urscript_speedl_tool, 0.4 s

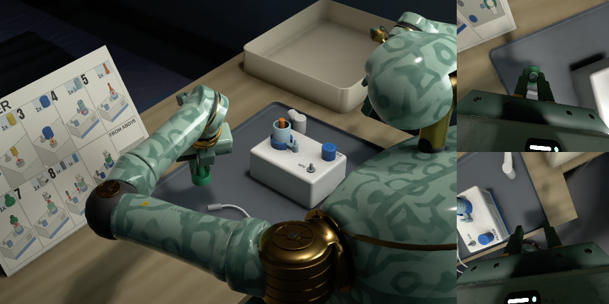R 288 903 1337, -21 94 27, 79 0 61, 40. L -82 971 1225, -9 93 36, 97 0 24, 19. Base. Camera 1053, -2 61 79, 100 2 0

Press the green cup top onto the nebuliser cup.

speedl(in_tool([0.000, 0.000, 0.000, 0.00, 0.00, 0.00]), a=5) # right
rq_move(162) # right
speedl(in_tool([0.033, 0.187, -0.132, -0.05, 0.01, 0.12]), a=5) # left
rq_move(255) # left
set_base([0.000, 0.000, 0.000])
